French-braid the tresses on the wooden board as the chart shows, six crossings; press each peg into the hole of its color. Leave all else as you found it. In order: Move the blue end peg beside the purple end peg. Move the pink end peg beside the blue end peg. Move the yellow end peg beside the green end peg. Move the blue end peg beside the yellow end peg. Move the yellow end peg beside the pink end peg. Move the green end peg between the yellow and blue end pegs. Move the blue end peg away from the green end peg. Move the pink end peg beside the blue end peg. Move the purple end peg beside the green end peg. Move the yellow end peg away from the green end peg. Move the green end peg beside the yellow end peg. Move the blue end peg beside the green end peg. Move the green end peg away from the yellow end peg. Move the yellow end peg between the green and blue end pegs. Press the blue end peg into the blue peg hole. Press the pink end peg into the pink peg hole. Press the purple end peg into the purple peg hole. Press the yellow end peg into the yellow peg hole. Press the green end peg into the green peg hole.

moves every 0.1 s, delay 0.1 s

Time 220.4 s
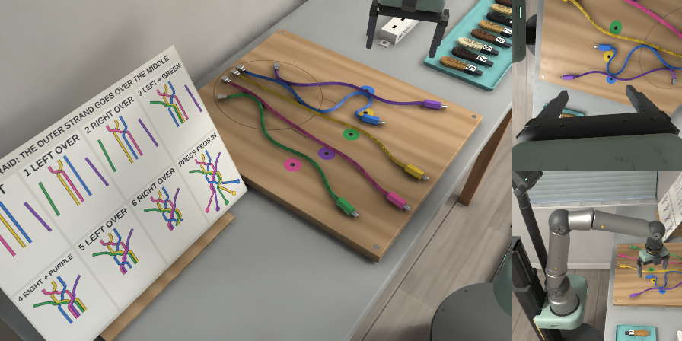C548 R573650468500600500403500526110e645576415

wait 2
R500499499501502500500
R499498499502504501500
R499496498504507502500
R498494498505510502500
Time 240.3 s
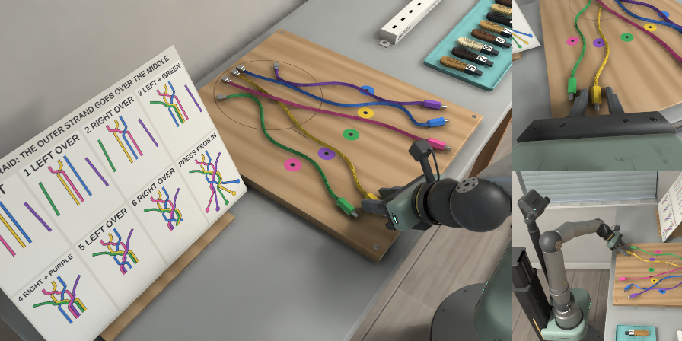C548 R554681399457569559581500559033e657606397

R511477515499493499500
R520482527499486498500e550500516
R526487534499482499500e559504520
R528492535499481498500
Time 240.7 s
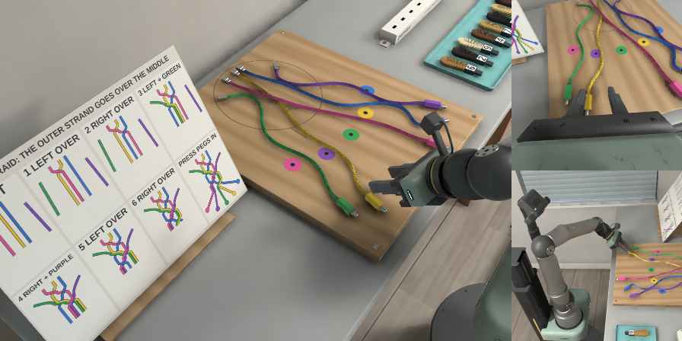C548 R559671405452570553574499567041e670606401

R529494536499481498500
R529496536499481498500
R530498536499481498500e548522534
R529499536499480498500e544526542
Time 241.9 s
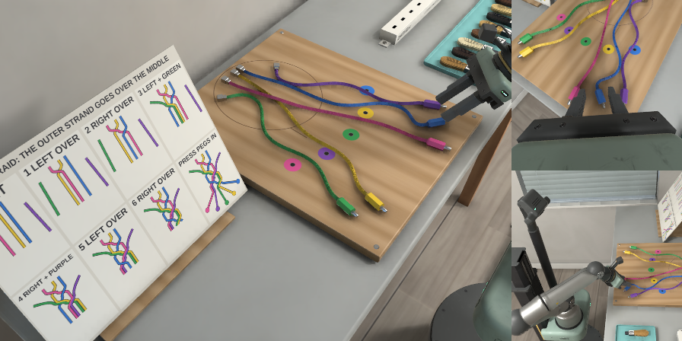C548 R594671447434575502503500600041e722641446

hold
hold
R496511499501500500500
R492522499
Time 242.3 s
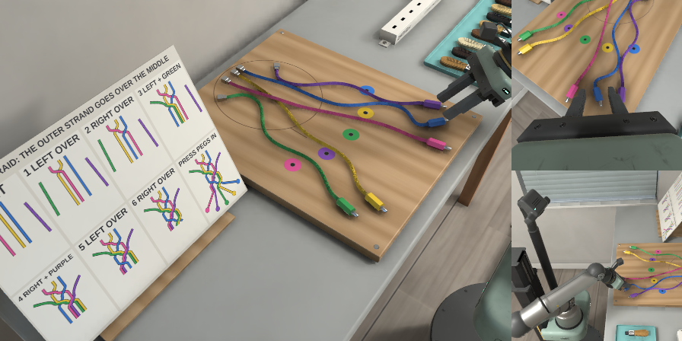C548 R595671448435576500501501600041e723641447

R494523499
R499518500
R500510500e501502501
Re501502502
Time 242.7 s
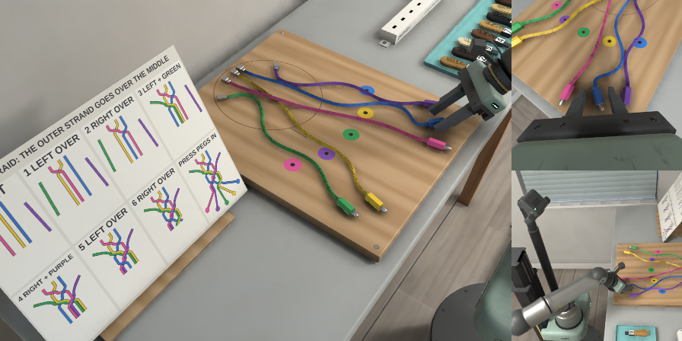C548 R593680448435576501501500600041e722640446

hold
R500499500500500500460
R500500500500500500460
R500500500500500500475
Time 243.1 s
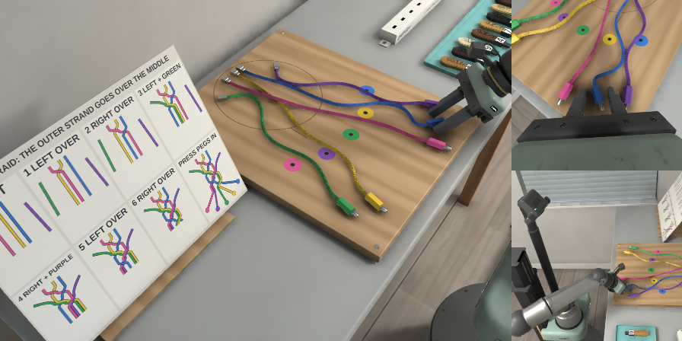C548 R593681448435576501501500600025e722641447

hold
hold
hold
R500489499500501499500
R500476497500501498500
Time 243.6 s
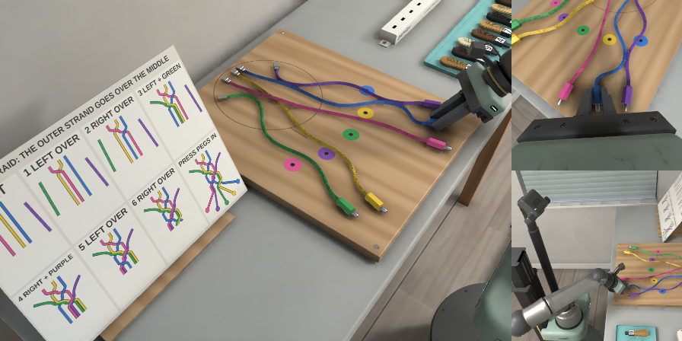C548 R593680448435576501501500600017e722641447

R497465494500501497500e489488497
R493458490500502496500e483483496
R487457483500503497500e478477491
R483460478500504497500e475473486
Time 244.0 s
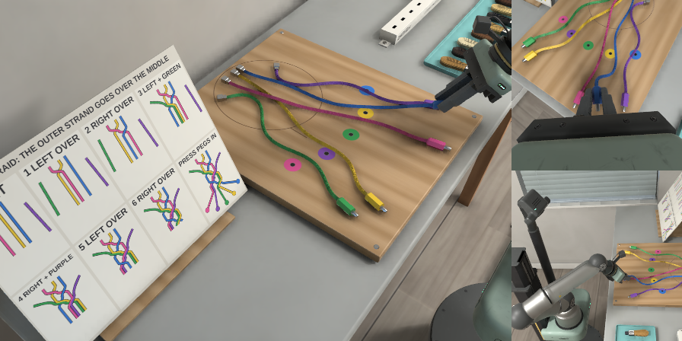C548 R591663445439579503504500600017e717635445

R480464474500505497500
R477467472500505498500
R473471470499505499500
R471476470499506499500e466476478
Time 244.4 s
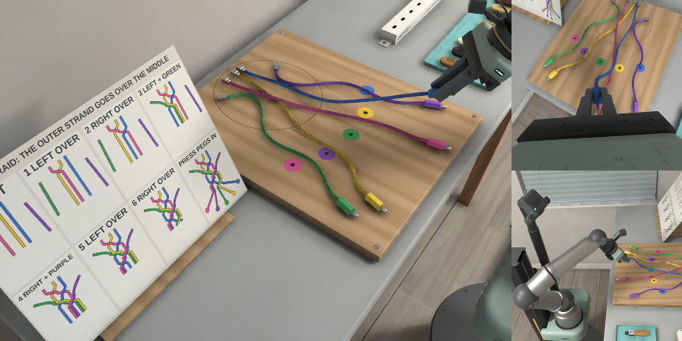C548 R581648433442581507512499599017e705623437

R468482469500507500500e465478476
R467489468500507500500e466481474
R472506467500506502500e475487477
R479522468501506504500e486492483
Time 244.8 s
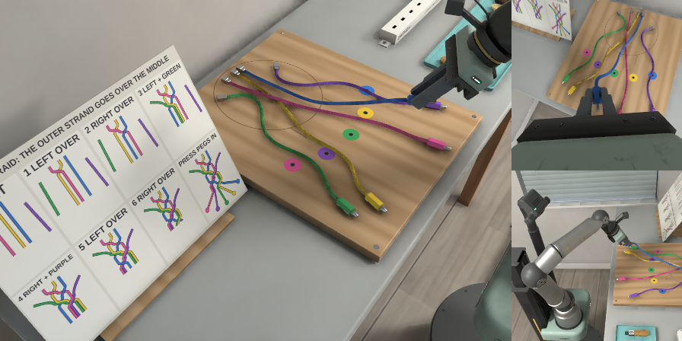C548 R567641419444582513522500598017e689613426

R488535475501504505500
R494544483501502506500
R499547490502501506500
R502548494502500506500
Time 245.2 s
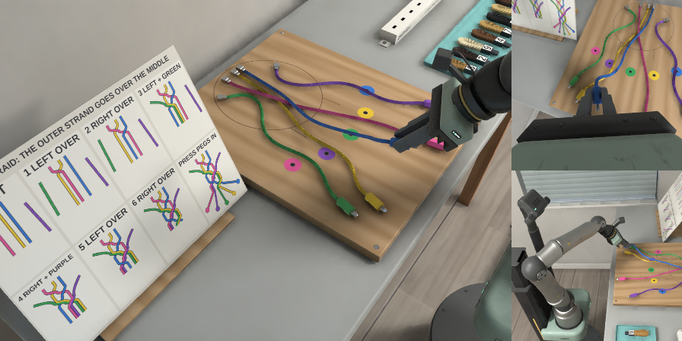C548 R562658409439577518528500596017e686610420

R504545497501499506500e506501495
R504540499501499505500e502500494
R502530500
R501520500500500501517
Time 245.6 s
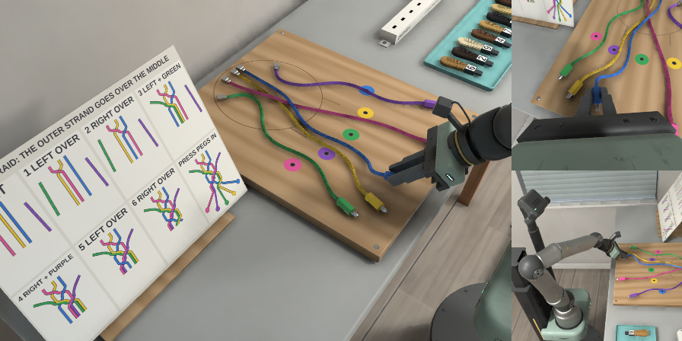C548 R563677408433572519527500596017e688610416

R500510500
hold
hold
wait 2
R500489500
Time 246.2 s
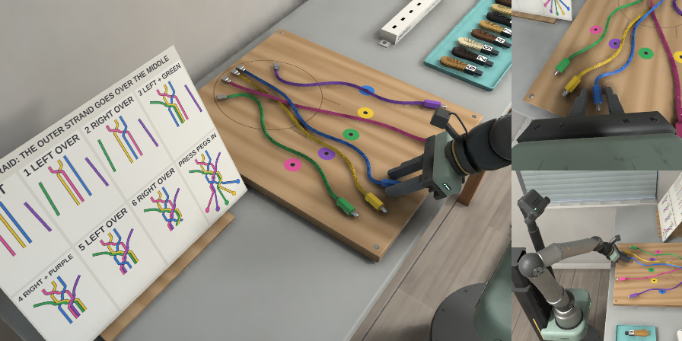C548 R563681408432571519527500596034e687610414

R499480498500501500500
R496481496500508500500
R493486493501515500500
R491491490501521501500
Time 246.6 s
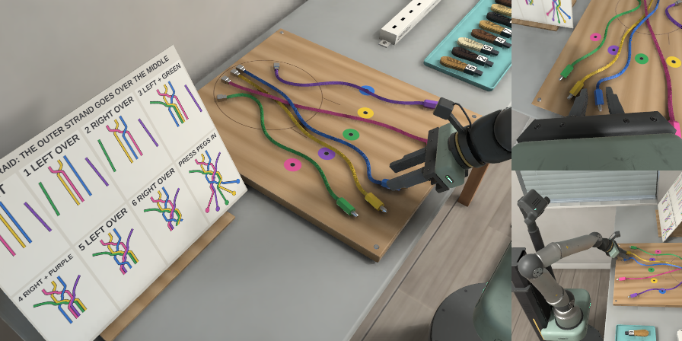C548 R562674407433571522532500595034e687610414

R490495488501525501500
R490498486501526501500
R490498486501525501500
R491497488501523501500
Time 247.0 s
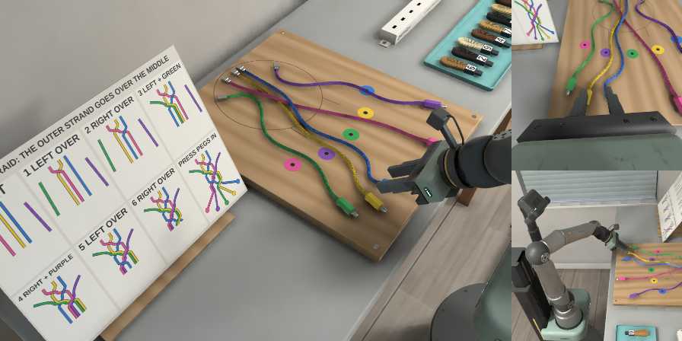C548 R558672402445570546563499577034e673606404

R492498489501520501500
R496499493501512501500
hold
hold
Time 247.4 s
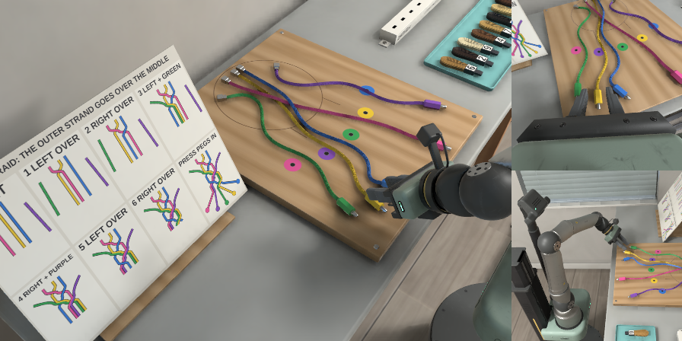C548 R555671397459569560583499556034e658606398

hold
R498512503500498500500
R496523506499497500500
R497524505
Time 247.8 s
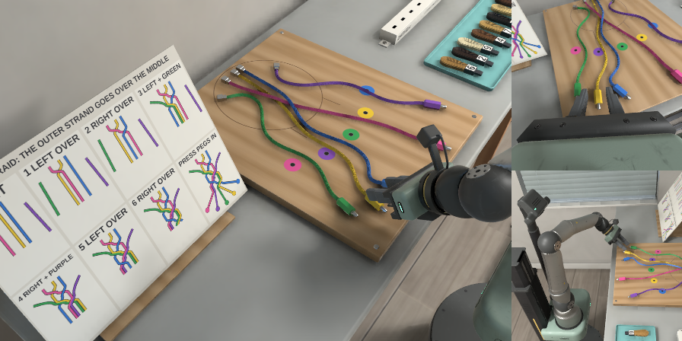C548 R555673398459568560582500557034e658606398

R499518501
R500510499
hold
R500500500
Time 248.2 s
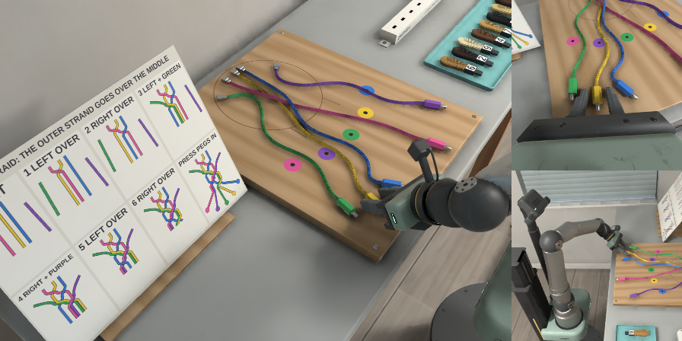C548 R554681399458569559581500558034e656606397

R500500500500500500466
hold
hold
hold
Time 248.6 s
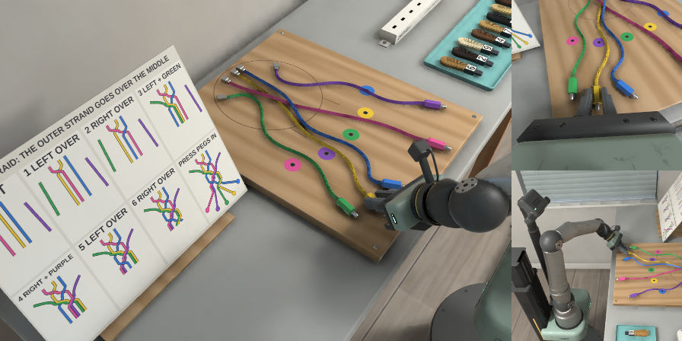C548 R554681399458569559581500558017e656606397

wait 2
R501489501499500500500
R502476503498500499500
R504465506497498497500
R506458509496496496500
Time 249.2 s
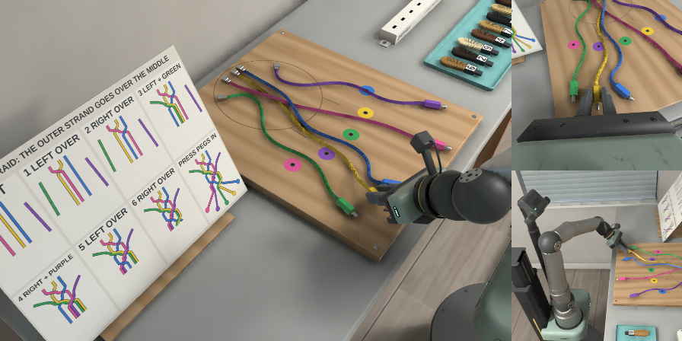C548 R555675399458570558581500558016e659606398

R510457514495495497500
R513459519496493497500e528501515
R517462524496490496500
R519467527496489496500
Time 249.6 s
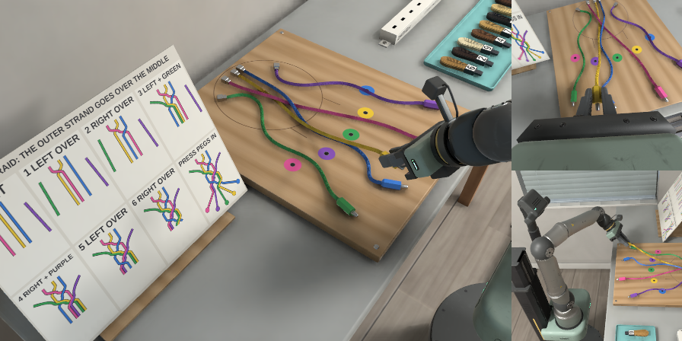C548 R559657405458576550576500565016e670606403

R521471531497488496500
R523478532498486497500
R527495530499486498500
R528513526500487499500e538513522
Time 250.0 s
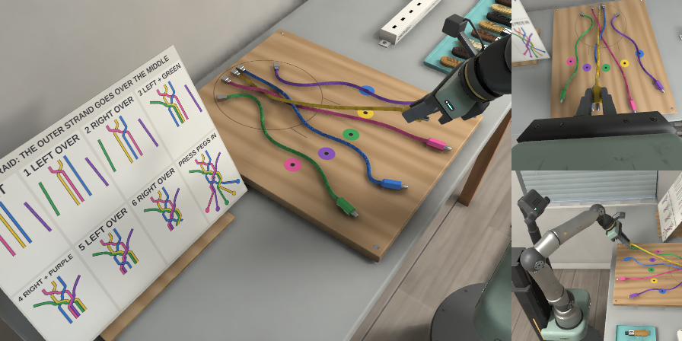C548 R568644418453581537562500579016e685609410

R524530516501490500500
R519541507501494502500
R513546501502498503500
R508547498502500503500e514506499
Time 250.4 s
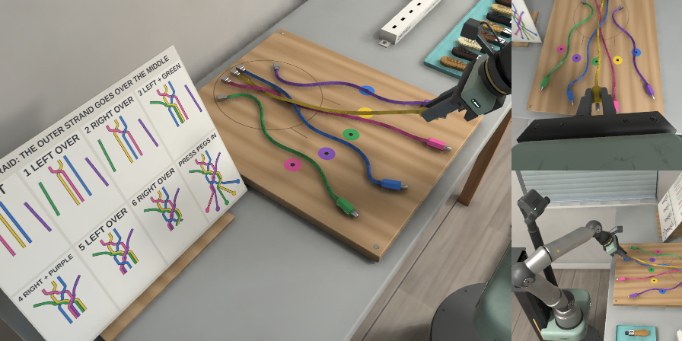C548 R579656426448580530549500587016e700614417

R504545496502500503500e507503497
R503539497502500504500e504500493
R501529498e501498492
R500520499500499500517
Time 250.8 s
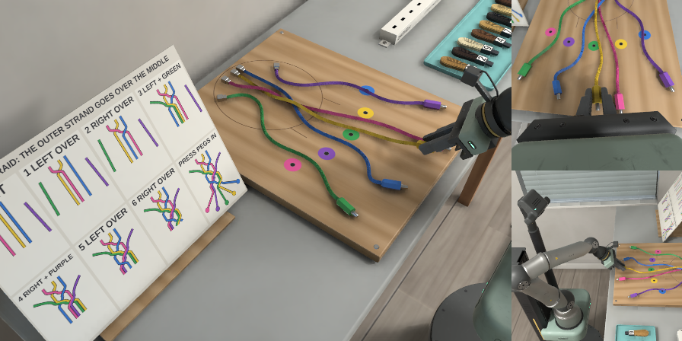C548 R581675425443576532549500587016e704616415

R500510500
hold
hold
hold
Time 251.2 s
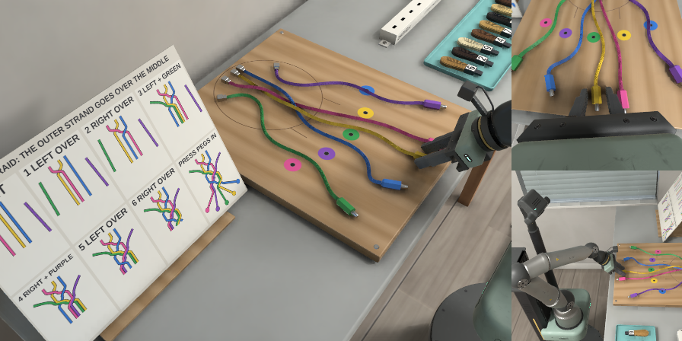C548 R581681425443576532548500588033e703615413

hold
R498488498
R494477495500501501500
R481480486501506502500
R468488476502511502500
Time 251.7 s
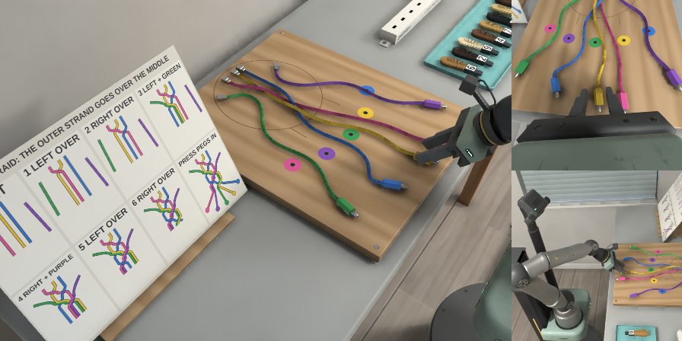C548 R580675424442575532549500587033e703615414

R461494470502512502500
R460496469502512503500
R459498469502512503500
R460498469502512504500
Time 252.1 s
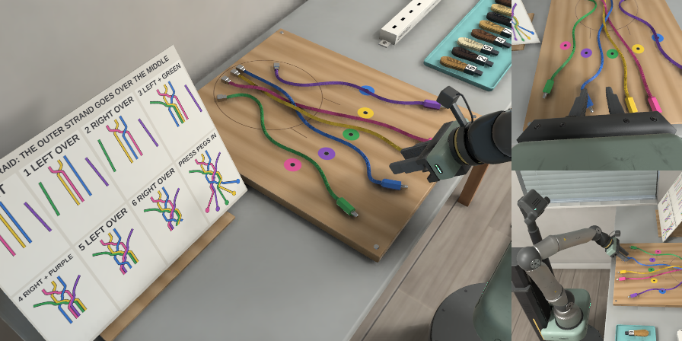C548 R564672412447572544563499577033e682608404

R462497470503512504500
R464497472503511503500
R471498478502508502500
R481499485501505502500
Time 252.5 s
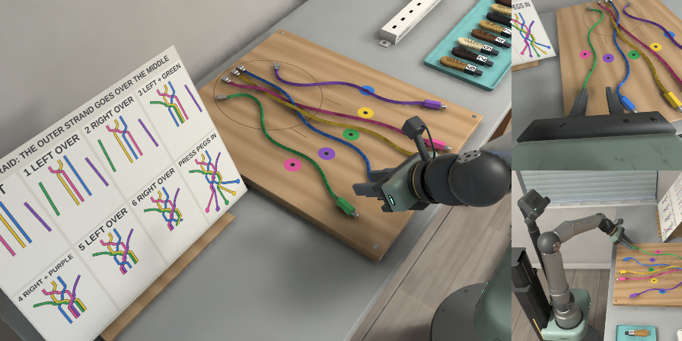C548 R547671399453568556577500564033e656606397

R491499492
hold
R501500501500500500500
hold
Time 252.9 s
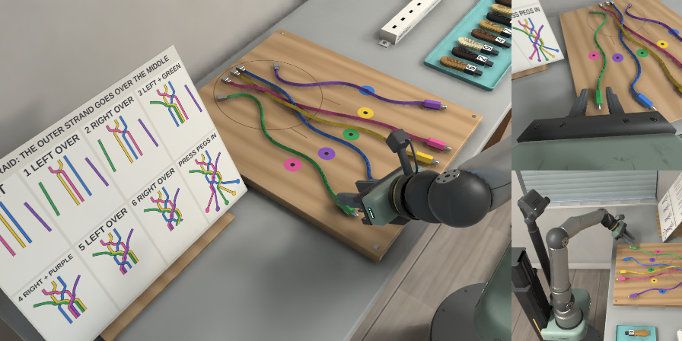C548 R542670394455567559580500560033e648608395

hold
R500500500
R499506501
R497518504
R496524505
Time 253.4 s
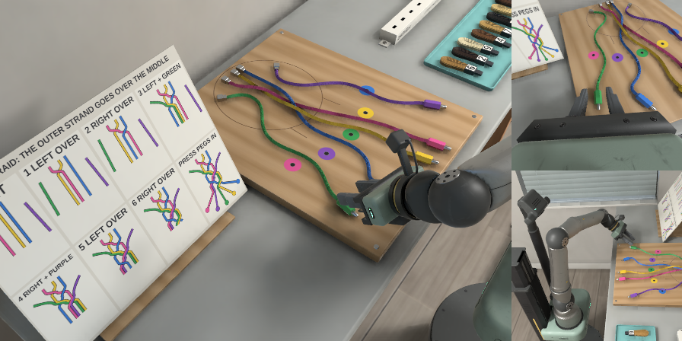C548 R542671395455567559580500560033e648608395

R498521502
R500514500
hold
R500501500
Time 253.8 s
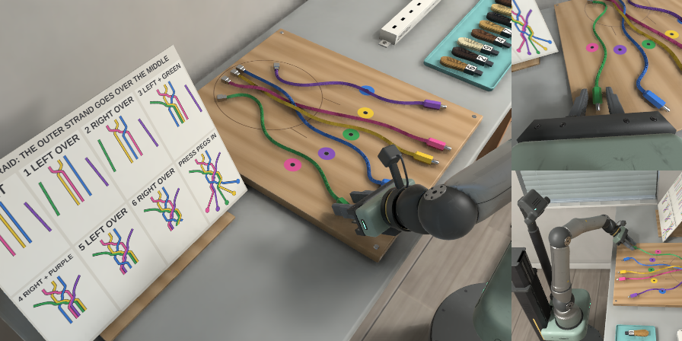C548 R541680396455567559580500560033e645608395

R500500500500500500466
hold
hold
hold
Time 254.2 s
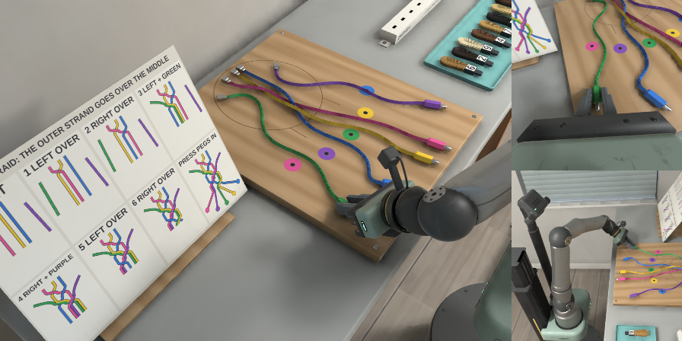C548 R541681396455567559580500560017e645608395

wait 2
R501488499499500499500
R504476499498500497500
R508465501497500497500
R510458504496498497500
